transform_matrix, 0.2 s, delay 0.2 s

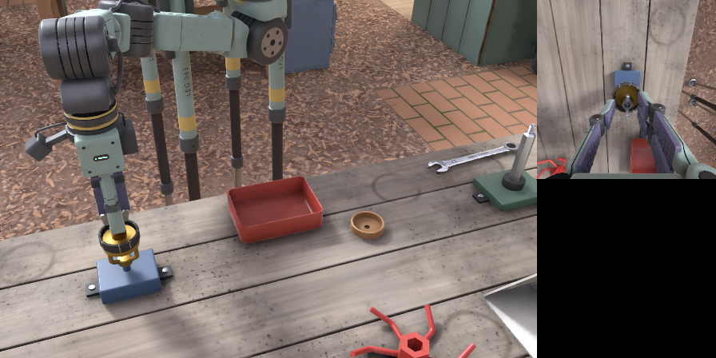R 625 -486 149, 0 0 -100, -97 24 0, 36. Camera 1230 -616 648, -67 43 -61, 54 84 0
matrix: -0.237 -0.971 0.001 0.625 -0.971 0.237 -0.003 -0.486 0.003 -0.002 -1.000 0.149; gripper: 0.036

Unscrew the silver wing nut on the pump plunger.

matrix: -0.238 -0.971 0.002 0.625 -0.971 0.238 -0.002 -0.486 0.001 -0.002 -1.000 0.144
